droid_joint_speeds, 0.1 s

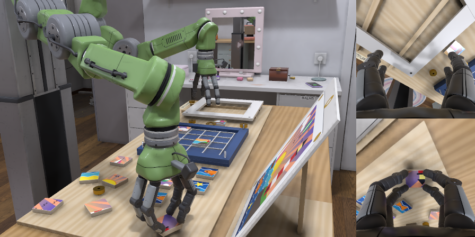R joints 27 45 20 19 149 100 -117, 606 -465 37, 0 0 -100, -51 -86 0, 28, tips 18 -21 146, 18 23 146, -18 23 146, -18 -24 147. L joints 12 -22 67 65 125 142 -118, 454 276 85, 0 0 -100, 64 -77 0, 126, tips 18 74 147, 18 -74 147, -18 -74 147, -18 74 147. Torso joints 790. Base. Camera 847 -983 400, -36 89 -29, 93 37 -3

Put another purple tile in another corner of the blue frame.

[-0.08, -0.40, 0.59, 0.13, -0.21, 0.45, 0.04, 0.89, 0.000, 0.009, -0.004, 0.000, -0.011, -0.005, 0.000, -0.016, -0.005, 0.000, 0.014, -0.005, 0.00, 0.00, 0.00, 0.00, 0.00, 0.00, 0.00, 0.00, 0.000, 0.000, 0.000, 0.000, 0.000, 0.000, 0.000, 0.000, 0.000, 0.000, 0.000, 0.000, 0.000, 0.000, 0.000, 0.00]
